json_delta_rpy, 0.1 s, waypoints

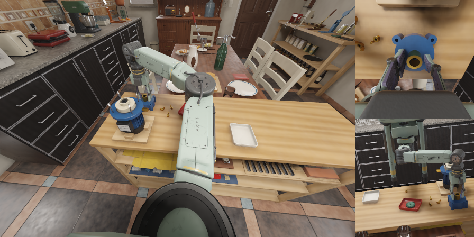R 792 253 65, 0 0 -100, 0 100 0, 46. Base. Head 5 47. Camera 236 7 490, 68 6 -73, 9 -100 0

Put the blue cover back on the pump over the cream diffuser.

{"arm": {"position": {"x": 0.3, "y": 0.2, "z": 0.3}, "rotation": {"roll": 0.1, "pitch": 0.5, "yaw": -0.3}, "grip": 0.00}, "base": {"forward": 0.2, "left": 0.3, "turn_left": 0.0}, "head": {"pan": 0.4, "tilt": -0.1}}
